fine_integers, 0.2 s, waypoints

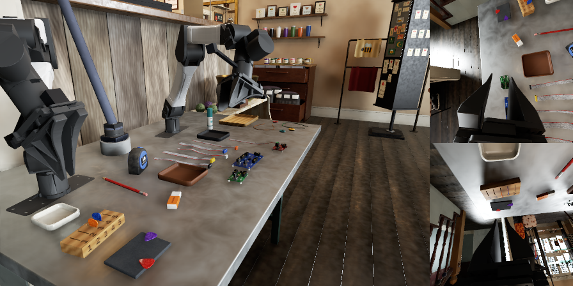R 237 -406 127, 61 0 -80, -2 100 -1, 16. L 424 -67 201, 8 -62 -78, -85 37 -38, 36. Camera 640 -731 325, -33 89 -31, 94 35 0
23709,-40643,12741,-279,24916,-69,1633,42354,-6717,20088,13691,-23797,8846,3571

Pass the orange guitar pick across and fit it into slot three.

23514,-40397,12644,-315,24994,66,1633,42324,-6825,20126,13581,-23745,8991,3507
